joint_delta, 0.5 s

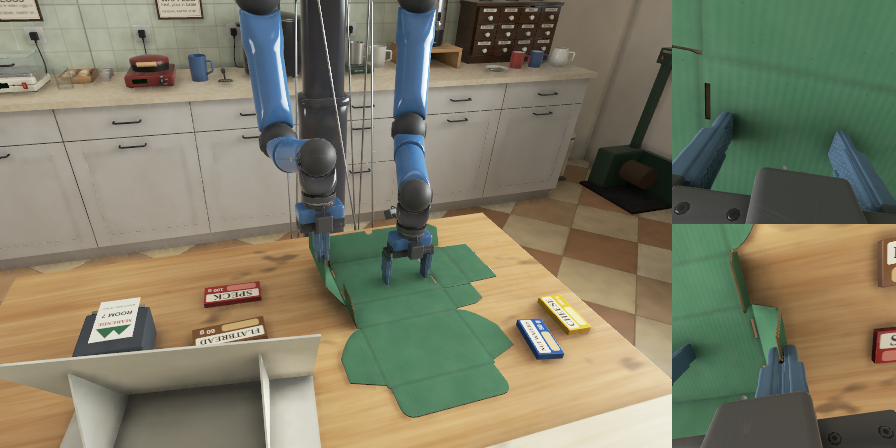R joints -6 16 95 1 -106 5, 534 -162 132, 7 2 -100, 2 -100 -2, 3. L joints -20 17 72 0 -89 21, 508 60 15, 1 0 -100, 1 -100 0, 93. Torso joints 731. Base. Camera 1283 -341 683, -82 23 -52, 26 97 2

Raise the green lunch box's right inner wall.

R448493532497512548497 L493504464492526505501 T499 B500500500
